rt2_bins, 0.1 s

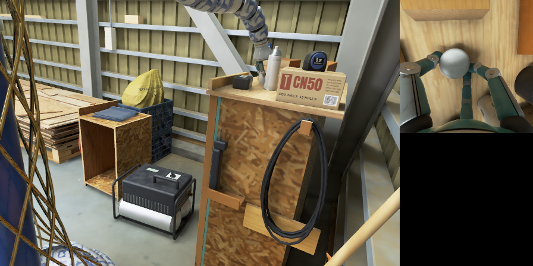R 874 -505 1060, 34 -25 -91, -58 -81 0, 32, tips 0 -56 147, 7 5 147, -6 5 146. Camera -381 -831 1201, 83 44 -34, 49 -87 8

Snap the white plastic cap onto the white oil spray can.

0 128 128 138 128 128 128 222 128 123 129 131 131 130 124 131 131
